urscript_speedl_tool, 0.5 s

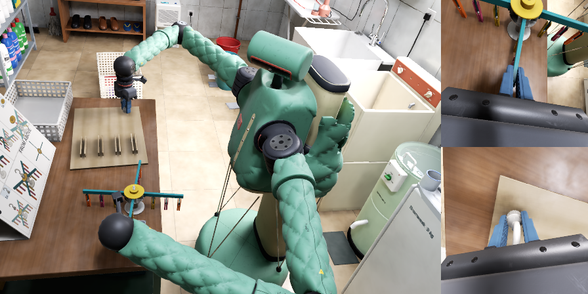R -311 907 1349, 0 100 0, 70 0 -71, 25. L -160 857 658, -4 75 65, 100 0 6, 7. Base. Camera 1770, 8 62 78, 99 -13 0

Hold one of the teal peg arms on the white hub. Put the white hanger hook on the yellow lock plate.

speedl(in_tool([-0.006, 0.009, -0.133, 0.00, 0.00, 0.00]), a=5) # right
rq_move(255) # right
speedl(in_tool([0.001, 0.000, 0.000, 0.00, 0.00, 0.00]), a=5) # left
rq_move(255) # left
set_base([0.000, 0.000, 0.000])
